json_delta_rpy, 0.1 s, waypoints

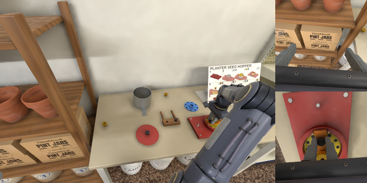R 294 -640 925, -1 1 -100, 96 -28 -1, 18. L 329 340 1138, 80 -17 -57, -23 -97 -4, 110. Base. Camera 49 -37 1548, 70 -31 -64, -41 -91 0

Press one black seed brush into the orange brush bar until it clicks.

{"right": {"position": {"x": 0.7, "y": -0.7, "z": 4.1}, "rotation": {"roll": -0.3, "pitch": 0.0, "yaw": -0.1}, "grip": 0.14}, "left": {"position": {"x": 0.0, "y": 0.2, "z": -0.1}, "rotation": {"roll": -0.1, "pitch": 0.0, "yaw": 0.0}}, "base": {"forward": 0.2, "left": -0.1, "turn_left": 0.0}}
